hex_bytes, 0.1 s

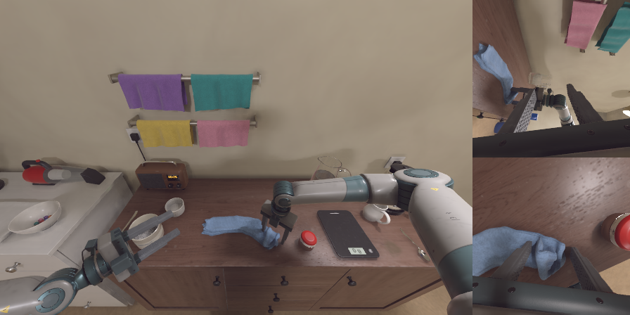R 162 668 368, 0 100 1, 79 1 -61, 80. L -202 457 286, 75 5 66, -13 -97 22, 64. Base. Head 0 35. Camera 802, 0 58 82, 100 0 0

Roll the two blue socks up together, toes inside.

7FF80180F8008008006038008008008008008007F0800800800800800
